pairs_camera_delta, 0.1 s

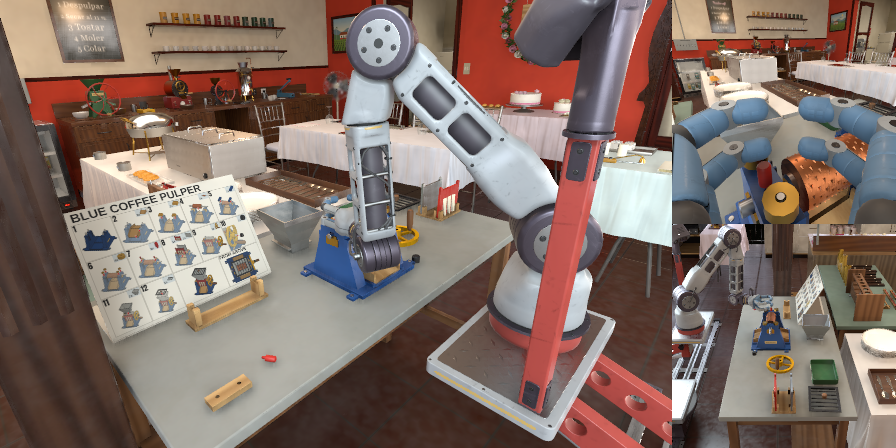R 14 -52 1003, -27 -43 86, 96 -13 24, 22, tips 18 -19 130, 18 19 131, -18 19 130, -18 -19 130. Base. Camera 550, -3 -92 -38

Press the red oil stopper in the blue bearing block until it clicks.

position x=+4 y=-1 z=+2 rotation rx=+0.1 ry=+0.0 rz=+0.0 grip=-1 thumb thumb_x=+0 thumb_y=+0 thumb_z=+0 index index_x=+0 index_y=+0 index_z=+0 middle middle_x=+0 middle_y=+0 middle_z=+0 ring ring_x=+0 ring_y=+0 ring_z=+0 | base forward=+0 left=+0 turn_left=+0.0
